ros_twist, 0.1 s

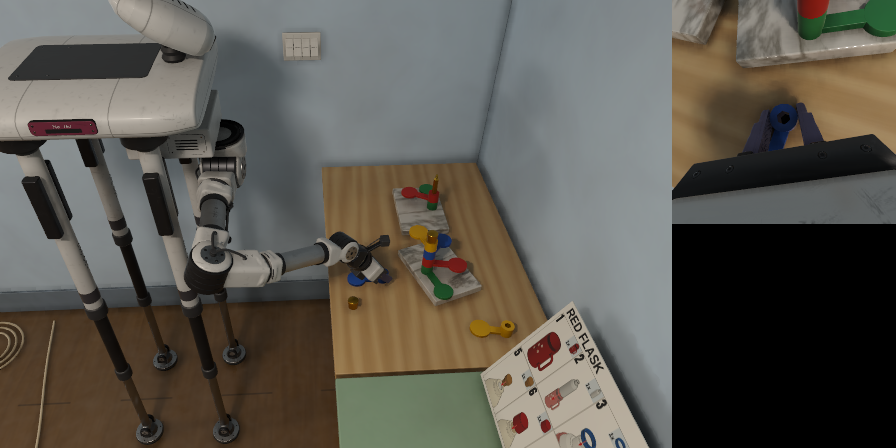R 666 -128 22, 55 30 -78, 48 -88 0, 35. Base. Camera 466 -1173 1124, 5 75 -65, 100 -6 0

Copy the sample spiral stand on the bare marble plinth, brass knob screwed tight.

twist: {linear: {x: 0.001, y: 0.004, z: 0.001}, angular: {x: 0.00, y: 0.00, z: 0.00}}
gripper: {position: 0.000}
cmd_vel: {linear: {x: 0.000, y: 0.000}, angular: {z: 0.00}}
